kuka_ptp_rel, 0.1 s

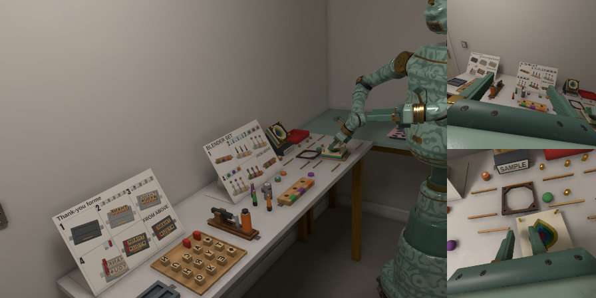R joints 21 67 -65 122 37 -99 -37, 343 -405 74, 44 -46 -77, -71 -70 1, 30. L joints 52 77 -56 136 14 -23 -108, 465 193 434, 79 -60 -7, -61 -79 -11, 110. Torso joints 470. Base. Camera 1123 1280 837, -11 -92 -37, -98 16 -12

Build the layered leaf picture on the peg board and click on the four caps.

R: PTP_REL {A1 2.37, A2 -0.82, A3 1.36, A4 -2.99, A5 3.14, A6 1.43, A7 -3.07}
R: GRIP(26.6)
L: PTP_REL {A1 0.05, A2 -0.04, A3 -0.04, A4 -0.02, A5 0.06, A6 -0.02, A7 -0.05}
